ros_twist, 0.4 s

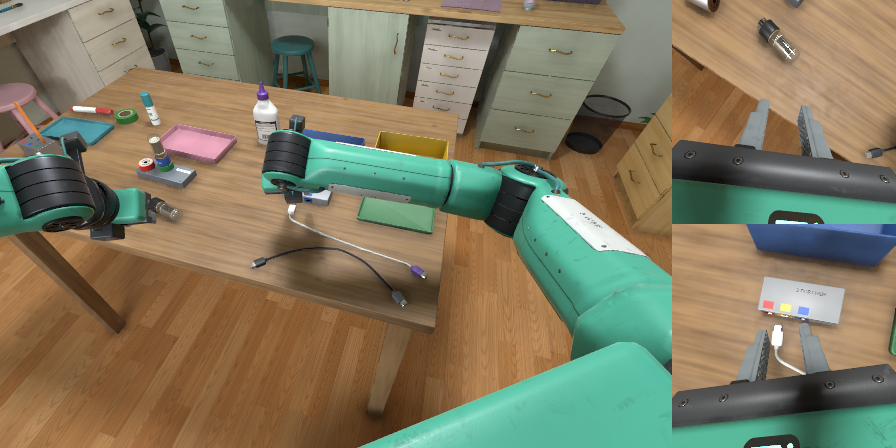R 689 -125 70, 55 -14 -83, -24 -97 0, 32. L 642 170 128, 56 -11 -82, -19 -98 1, 32. Camera 131 -25 578, 64 -22 -74, -32 -95 0

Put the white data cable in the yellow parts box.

right_twist: {linear: {x: -0.015, y: 0.046, z: -0.002}, angular: {x: -0.02, y: 0.00, z: -0.54}}
right_gripper: {position: 0.032}
left_twist: {linear: {x: 0.000, y: 0.000, z: 0.000}, angular: {x: 0.00, y: 0.00, z: 0.00}}
left_gripper: {position: 0.032}
